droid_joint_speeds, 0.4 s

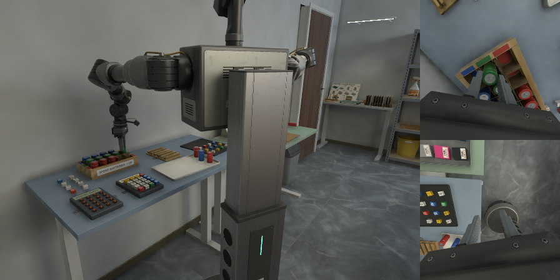R joints 111 62 -120 125 -75 1 22, 403 -400 219, 0 1 -100, -78 -63 0, 42. L joints 90 27 -125 65 -58 14 19, 618 339 93, 0 0 -100, -92 39 0, 32. Torso joints 871. Base. Camera -767 511 545, 85 -43 -30, -45 -89 1

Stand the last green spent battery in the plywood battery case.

[0.00, 0.00, 0.00, -0.01, 0.00, 0.00, 0.00, 0.62, -0.05, -0.02, 0.00, -0.06, 0.03, 0.00, -0.02, 0.82, 0.000, 0.000, 0.000, 0.000]
